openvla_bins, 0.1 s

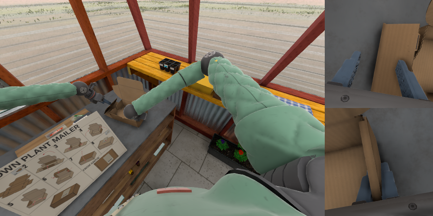R -142 64 827, 18 21 96, 93 27 -23, 9. L -437 -42 841, 31 37 88, 91 15 -39, 58. Base. Head -13 47. Camera 1479, 0 -67 -74

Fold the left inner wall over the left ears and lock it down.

128 128 128 128 128 128 3 137 129 124 124 134 123 135 128 128 128 128 128
